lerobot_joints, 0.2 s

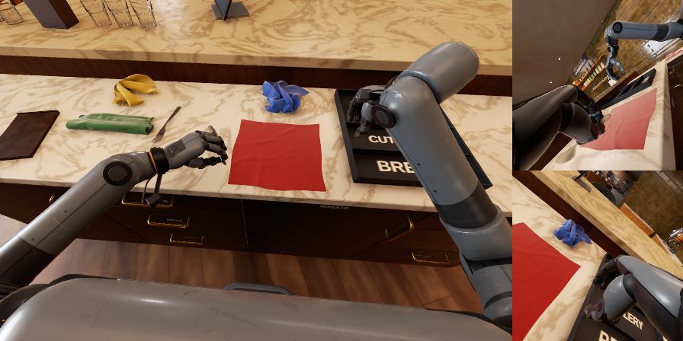R joints 23 43 -14 130 34 -100 42, 534 -220 142, -1 0 -100, 100 1 -1, 41, tips 17 18 124, 26 75 124, 6 75 124, -15 75 121. L joints -17 55 -4 138 97 -28 -44, 451 130 75, 38 -57 -73, -43 59 -69, 0, tips 17 -40 122, 24 -55 124, 6 -58 123, -13 -57 120. Torso joints 688. Base. Head 5 56. Camera 121 6 510, 56 5 -83, 8 -100 0
{"right_j1.pos": 22.8, "right_j2.pos": 43.5, "right_j3.pos": -14.5, "right_j4.pos": 130.4, "right_j5.pos": 33.8, "right_j6.pos": -99.6, "right_j7.pos": 41.7, "right_grip.pos": 42, "right_thumb_x.pos": 16.7, "right_thumb_y.pos": 18.2, "right_thumb_z.pos": 123.8, "right_index_x.pos": 26.1, "right_index_y.pos": 75.4, "right_index_z.pos": 124.4, "right_middle_x.pos": 5.6, "right_middle_y.pos": 75.1, "right_middle_z.pos": 124.5, "right_ring_x.pos": -15.1, "right_ring_y.pos": 75.2, "right_ring_z.pos": 120.7, "left_j1.pos": -17.0, "left_j2.pos": 55.1, "left_j3.pos": -4.1, "left_j4.pos": 137.9, "left_j5.pos": 97.4, "left_j6.pos": -27.8, "left_j7.pos": -44.3, "left_grip.pos": 0, "left_thumb_x.pos": 17.3, "left_thumb_y.pos": -39.8, "left_thumb_z.pos": 122.1, "left_index_x.pos": 24.2, "left_index_y.pos": -55.1, "left_index_z.pos": 124.1, "left_middle_x.pos": 5.6, "left_middle_y.pos": -57.6, "left_middle_z.pos": 123.1, "left_ring_x.pos": -13.5, "left_ring_y.pos": -56.7, "left_ring_z.pos": 119.6, "t1.pos": 687.5, "forward.pos": 0.0, "left.pos": 0.0, "turn_left.pos": 0.0, "pan.pos": 4.7, "tilt.pos": 55.8}

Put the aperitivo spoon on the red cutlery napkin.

{"right_j1.pos": 22.8, "right_j2.pos": 43.5, "right_j3.pos": -14.3, "right_j4.pos": 130.6, "right_j5.pos": 34.0, "right_j6.pos": -99.7, "right_j7.pos": 41.7, "right_grip.pos": 42, "right_thumb_x.pos": 16.7, "right_thumb_y.pos": 18.3, "right_thumb_z.pos": 123.8, "right_index_x.pos": 26.3, "right_index_y.pos": 75.4, "right_index_z.pos": 124.4, "right_middle_x.pos": 5.6, "right_middle_y.pos": 75.1, "right_middle_z.pos": 124.4, "right_ring_x.pos": -14.7, "right_ring_y.pos": 75.2, "right_ring_z.pos": 120.7, "left_j1.pos": -13.7, "left_j2.pos": 56.2, "left_j3.pos": -14.6, "left_j4.pos": 140.5, "left_j5.pos": 66.7, "left_j6.pos": -20.7, "left_j7.pos": -18.5, "left_grip.pos": 0, "left_thumb_x.pos": 20.7, "left_thumb_y.pos": -57.8, "left_thumb_z.pos": 114.9, "left_index_x.pos": 23.2, "left_index_y.pos": -40.1, "left_index_z.pos": 118.1, "left_middle_x.pos": 5.6, "left_middle_y.pos": -51.6, "left_middle_z.pos": 120.1, "left_ring_x.pos": -13.8, "left_ring_y.pos": -56.3, "left_ring_z.pos": 119.1, "t1.pos": 686.8, "forward.pos": -0.1, "left.pos": 0.0, "turn_left.pos": 0.0, "pan.pos": 4.7, "tilt.pos": 55.8}
